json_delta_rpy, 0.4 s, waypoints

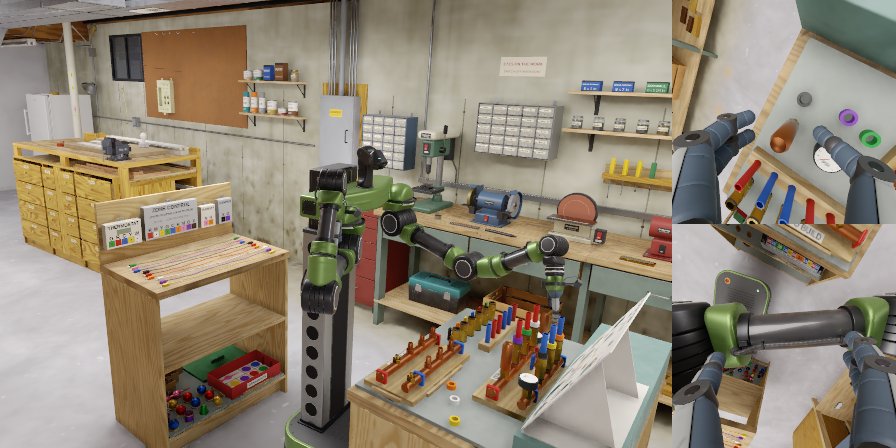R 144 -381 1222, 0 0 -100, 39 -92 0, 126, tips 0 -75 146, 12 74 147, -12 74 147. L 766 70 989, 6 32 -95, 27 -92 -29, 63, tips 0 41 145, 12 -39 147, -12 -39 147. Base. Camera 992 -1723 1733, -51 81 -27, 84 54 3

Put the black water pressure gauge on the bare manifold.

{"right": {"position": {"x": 0.6, "y": 0.3, "z": 0.0}}, "left": {"position": {"x": -36.2, "y": -78.3, "z": 35.1}, "rotation": {"roll": -8.2, "pitch": 6.0, "yaw": 10.5}, "grip": 0.49, "thumb": {"thumb_x": 0.0, "thumb_y": -0.2, "thumb_z": -0.4}, "index": {"index_x": 0.0, "index_y": -0.3, "index_z": 0.0}, "middle": {"middle_x": 0.0, "middle_y": -0.3, "middle_z": 0.0}}}
